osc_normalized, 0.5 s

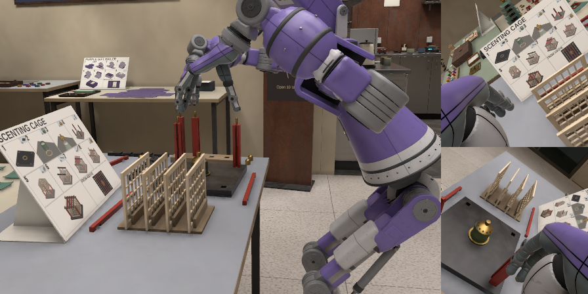R 559 -225 235, 0 0 -100, 9 100 0, 37, tips 15 21 125, 24 73 125, 6 73 125, -10 40 66. L 368 439 326, 0 0 -100, -100 0 0, 96, tips 15 12 123, 21 -106 124, 4 -106 125, -13 -107 122. Base. Camera 177 1373 481, 17 -95 -25, -98 -17 -2

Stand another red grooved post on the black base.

[-0.003, -0.006, -0.078, 0.001, -0.006, -0.004, 0.23, 0.000, 0.000, 0.000, 0.000, 0.000, 0.000, 0.000, 0.000, 0.000, 0.000, 0.000, 0.000, 0.000, 0.000, 0.000, 0.000, 0.000, 0.000, -1.00, 0.000, 0.000, 0.000, 0.000, 0.000, 0.000, 0.000, 0.000, 0.000, 0.000, 0.000, 0.000, 0.000, 0.000, 0.000]
